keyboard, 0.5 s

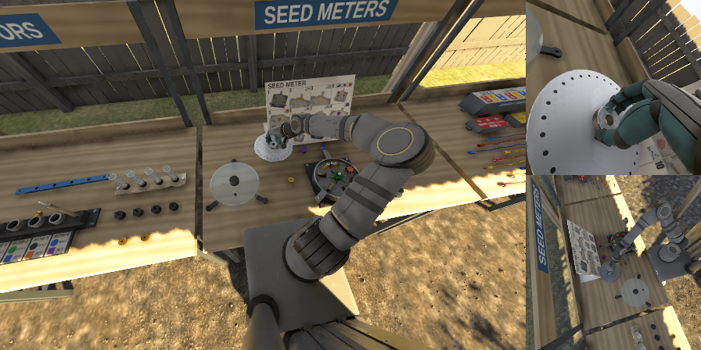R 51 599 534, -1 100 2, -69 -2 73, 30, tips 13 19 104, 21 62 105, 5 63 105. Base. Head -10 58. Camera 701, 0 85 53, 100 0 0

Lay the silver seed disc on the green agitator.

> d3 r1 s1 x15 B -53 -99 0.0
